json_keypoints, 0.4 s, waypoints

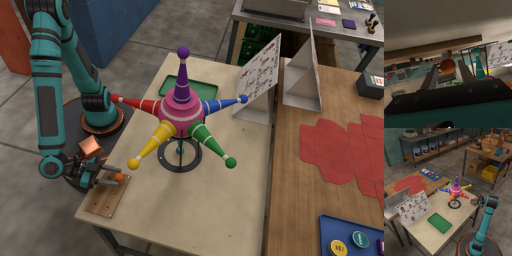R 104 -601 43, 88 -32 -34, 34 94 0, 48. Base. Camera 179 -1126 928, 25 59 -77, 94 -33 6
{"arm": {"points": [-2.0, -563.0, 84.0, 92.7, -633.2, 43.2, 115.7, -569.1, 43.2]}, "base": [0.0, 0.0, 0.000]}

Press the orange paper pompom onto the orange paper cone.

{"arm": {"points": [8.1, -565.5, 80.4, 102.8, -635.8, 39.7, 125.9, -571.7, 39.8]}, "base": [0.1, 0.1, 0.000]}
